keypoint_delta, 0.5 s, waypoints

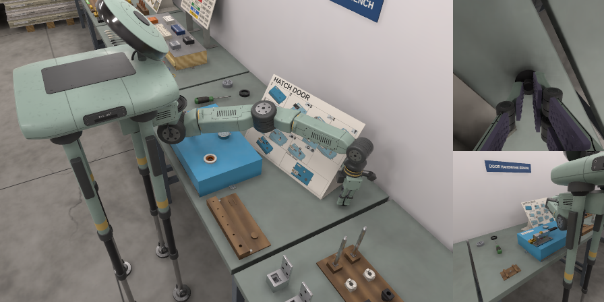R 439 1008 853, 0 100 0, -6 0 -100, 11. Base. Camera 1042, 0 67 74, 100 0 0

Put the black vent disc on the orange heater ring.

R497465500499501496499501505 B500500500
